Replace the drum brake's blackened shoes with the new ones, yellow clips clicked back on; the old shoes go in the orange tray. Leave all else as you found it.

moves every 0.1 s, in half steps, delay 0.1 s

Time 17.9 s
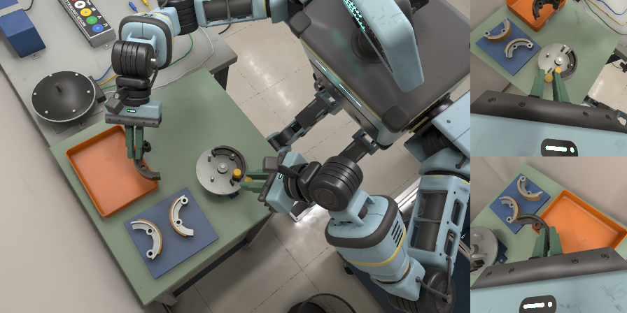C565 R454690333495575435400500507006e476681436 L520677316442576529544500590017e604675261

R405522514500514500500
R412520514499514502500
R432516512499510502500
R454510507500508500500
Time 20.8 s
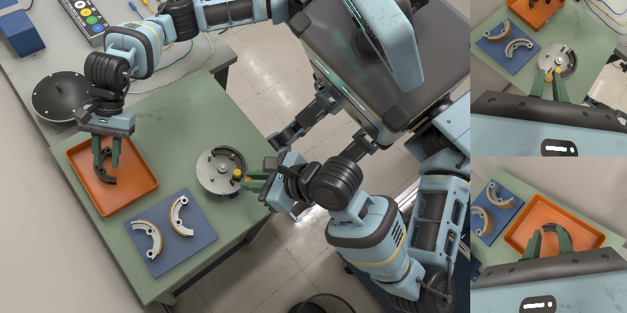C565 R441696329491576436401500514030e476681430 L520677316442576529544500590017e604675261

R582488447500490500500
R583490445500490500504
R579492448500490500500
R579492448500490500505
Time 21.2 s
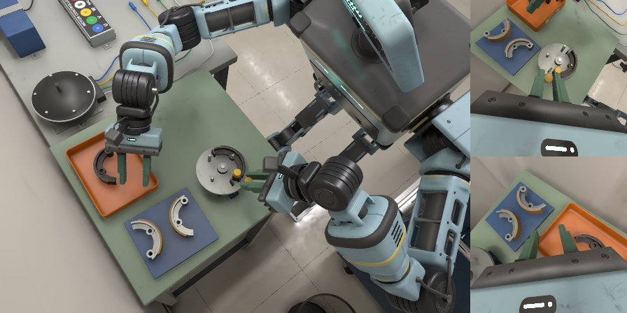C565 R459694317496576435400500506039e478681423 L520677316442576529544500590017e604675261

R578492449500490500500
R568492457500492500500
R549494469500494500500
R528496482500496500500
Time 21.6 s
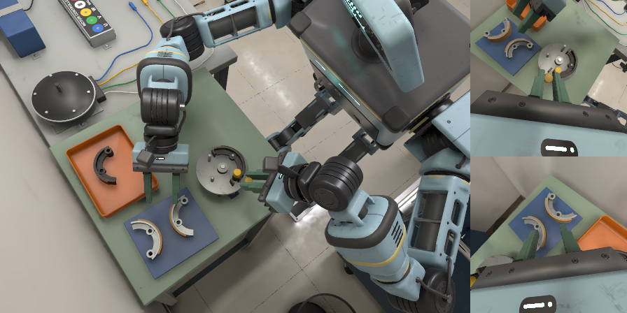C565 R475692307500576435400500500044e480681413 L520677316442576529544500590017e604675261

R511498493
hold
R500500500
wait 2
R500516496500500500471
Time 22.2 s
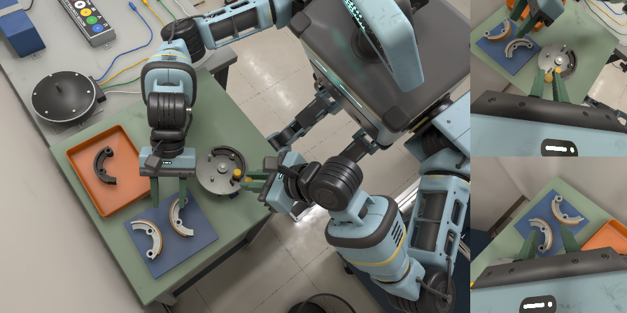C565 R477691305501576435400500499044e481680411 L520677316442576529544500590017e604675261

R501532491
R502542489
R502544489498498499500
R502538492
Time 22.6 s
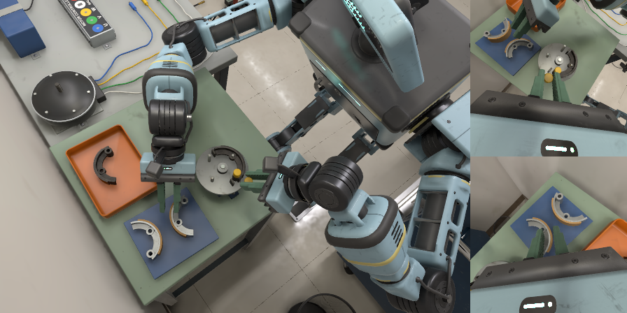C565 R477697304501576435400500499015e482683411 L520677316442576529544500590017e604675261

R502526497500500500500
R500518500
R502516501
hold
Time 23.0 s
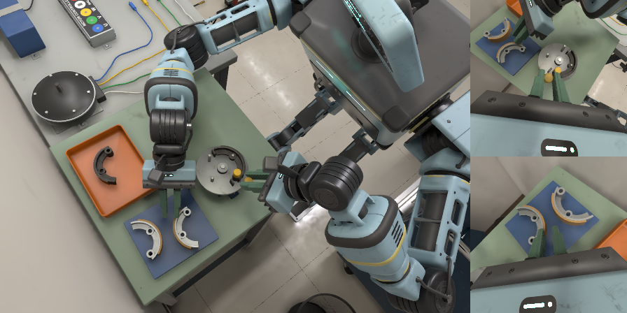C565 R478703303501575434400500498015e482686411 L520677316442576529544500590017e604675261

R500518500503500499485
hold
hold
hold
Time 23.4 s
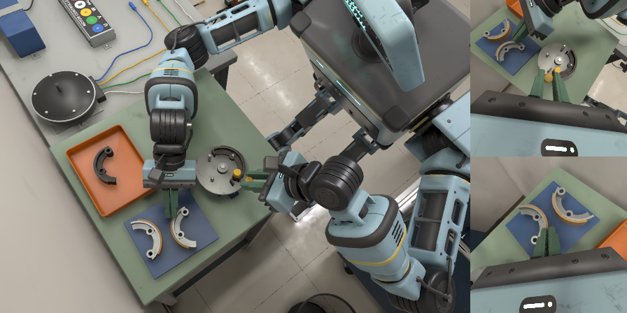C565 R478703303502575434400500498000e482687411 L520677316442576529544500590017e604675261

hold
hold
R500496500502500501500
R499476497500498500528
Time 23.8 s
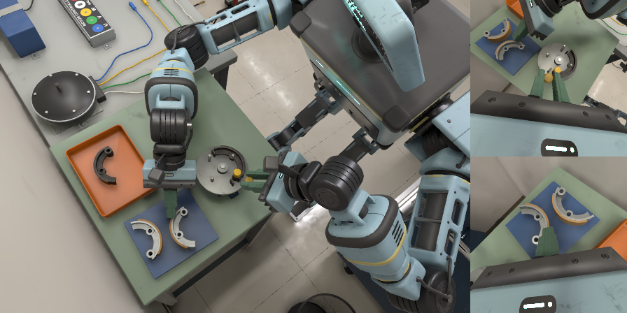C565 R478703303502575433400500498000e482687411 L520677316442576529544500590017e604675261

R501456487500494500500
R501454479502492501540
R502462478502492501530
R499474483502494501500
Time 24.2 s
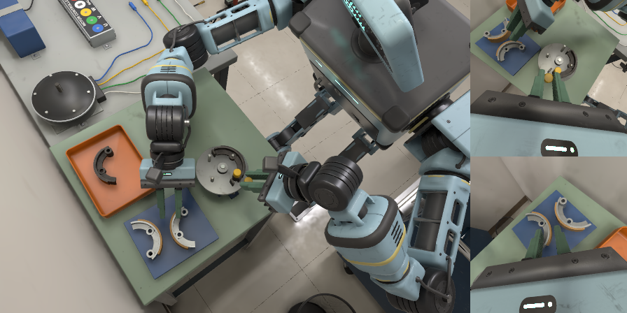C565 R478695300504575434400500494030e482682407 L520677316442576529544500590017e604675261

R499484490
R499494497500498500500
R500498500
hold
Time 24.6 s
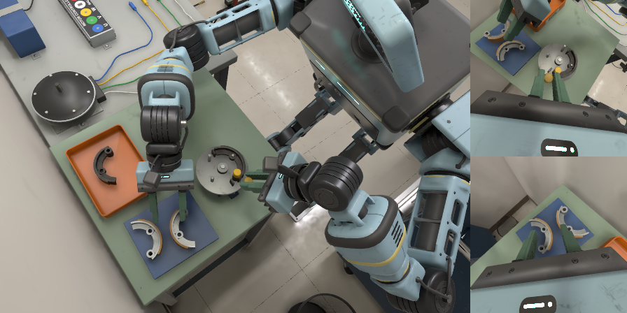C565 R478692298506575435400500491046e483679404 L520677316442576529544500590017e604675261

hold
hold
R502514497500502500470
R502530492
R502542489500502500500
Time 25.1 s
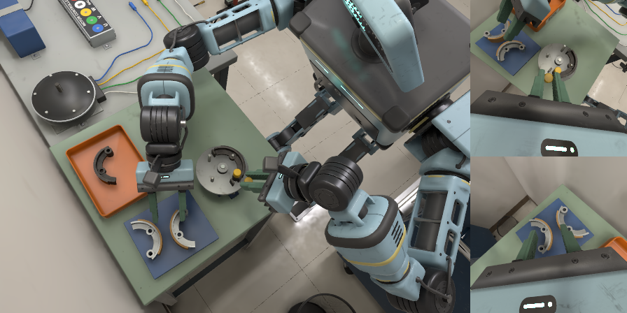C565 R478694297506576435400500492035e484680404 L520677316442576529544500590017e604675261

R502544489
R501538494500502500500
R501526498
R500518500
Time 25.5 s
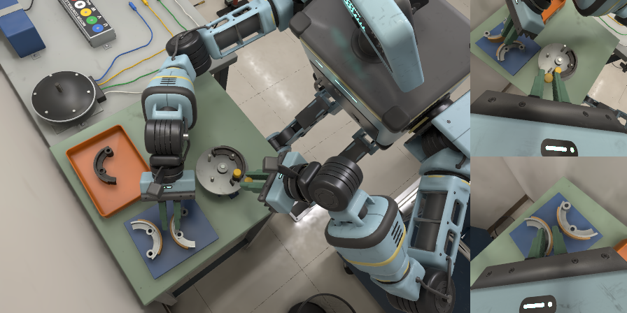C565 R479701295505576435400500493016e485683404 L520677316442576529544500590017e604675261

R500512500
R500508500
hold
hold
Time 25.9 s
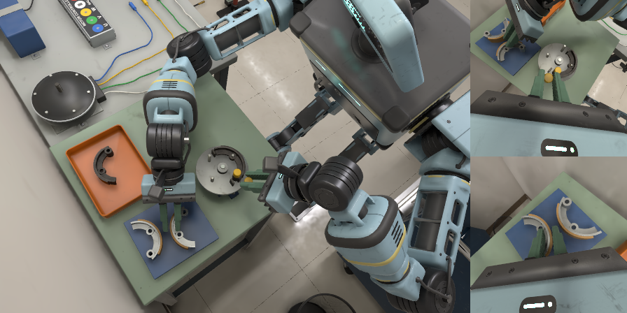C565 R479704295505575435400500493016e485685404 L520677316442576529544500590017e604675261

R499500502500500500484
hold
hold
hold
